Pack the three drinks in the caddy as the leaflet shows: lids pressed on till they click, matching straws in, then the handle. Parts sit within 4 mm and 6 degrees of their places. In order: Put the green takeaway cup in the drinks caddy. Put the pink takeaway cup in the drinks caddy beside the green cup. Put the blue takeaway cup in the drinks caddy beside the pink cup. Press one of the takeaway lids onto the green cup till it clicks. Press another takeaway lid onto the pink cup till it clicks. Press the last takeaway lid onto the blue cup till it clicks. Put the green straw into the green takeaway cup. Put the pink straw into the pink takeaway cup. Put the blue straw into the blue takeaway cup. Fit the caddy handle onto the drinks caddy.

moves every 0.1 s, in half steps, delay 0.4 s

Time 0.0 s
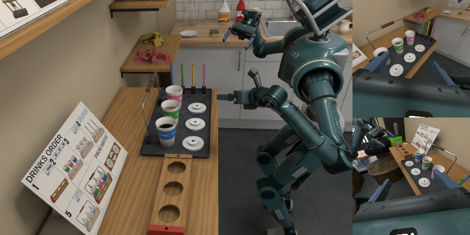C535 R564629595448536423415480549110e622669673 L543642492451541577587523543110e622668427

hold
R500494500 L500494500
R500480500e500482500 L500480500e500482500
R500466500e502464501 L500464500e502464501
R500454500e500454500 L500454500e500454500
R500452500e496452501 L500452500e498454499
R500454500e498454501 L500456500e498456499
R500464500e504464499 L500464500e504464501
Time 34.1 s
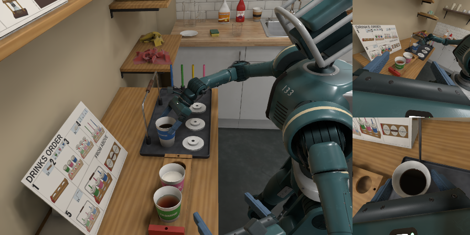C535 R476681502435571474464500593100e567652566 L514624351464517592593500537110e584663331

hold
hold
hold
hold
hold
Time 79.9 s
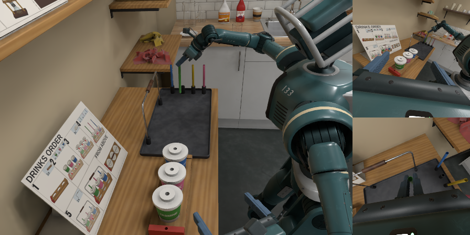C535 R493641567433572519528500596011e594626584 L514624351464517592593500537110e584663331

R492484388500474500497e440492477
R492482388500476500497
R490484387500476500497
R490484389498476499497
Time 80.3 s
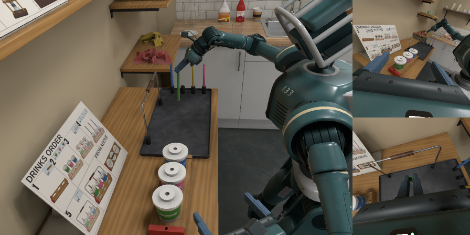C535 R491638545431572508512500599011e585627582 L514624351464517592593500537110e584663331

R490484389498476499497
R492484388500476500497
R492484388500474500497
R492482390500474500497
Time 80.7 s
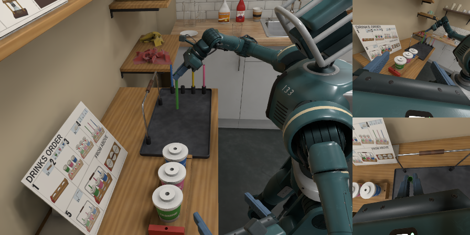C535 R489634520430572495493500600011e571625576 L515624351464517592593500537110e584663331

R492484390500476500500
R492482388500476500497
R492482388500476500497e452478434 Le500502500
R492484390498476501500
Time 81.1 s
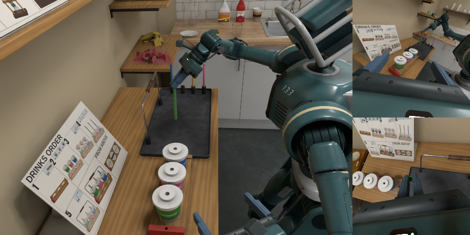C535 R487630493434572480472500596011e553623561 L514624351464517592593500537110e584663331

R492484390498476501497
R492482390500476500500
R492482388500474500497
R492484390499474502500
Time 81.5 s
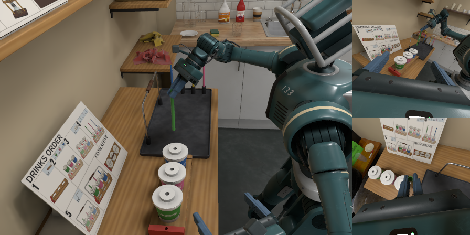C535 R485627471438572470457500590011e544620550 L514624351464517592593500537110e584663331

R492484390499476502500
R492486390500478500500
R494490390498480499497
R492496396498484501497
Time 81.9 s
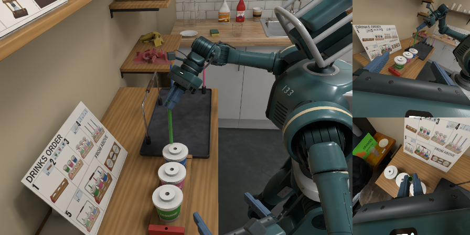C535 R483623446445572459441500580011e536616533 L514624351464517592593500537110e584663331

R492502404499486502497
R494514419499490502497
R495526436499494502500
R496532457498498499497
